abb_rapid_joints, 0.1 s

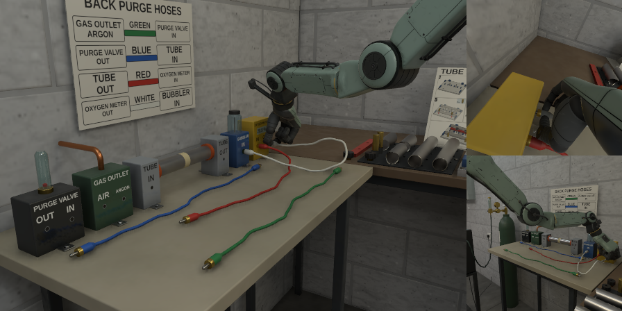R joints 12 38 52 -25 -68 88, 780 -211 895, 31 17 -94, 5 -98 -17, 1, tips 21 42 128, 26 69 130, 8 54 76, -13 52 68. Torso joints 747. Base. Camera -20 832 1207, 66 -71 -25, -73 -68 -1
MoveAbsJ [12.1,37.9,51.6,-24.6,-68.3,87.7], vmax, fine, tool0;
g_MoveTo 1.0;
Set_thumb [21.0,41.6,127.9];
Set_index [26.1,69.5,130.4];
Set_middle [8.4,53.7,76.1];
Set_ring [-13.4,52.2,67.7];
Set_torso [747.4];
Set_base [0.0,0.0,0.0];

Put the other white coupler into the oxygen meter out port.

MoveAbsJ [12.4,37.1,53.0,-23.8,-68.3,86.8], vmax, fine, tool0;
g_MoveTo 1.5;
Set_thumb [21.0,40.6,127.9];
Set_index [26.1,70.5,130.4];
Set_middle [8.4,53.8,76.0];
Set_ring [-13.4,52.3,67.7];
Set_base [0.1,0.0,0.0];
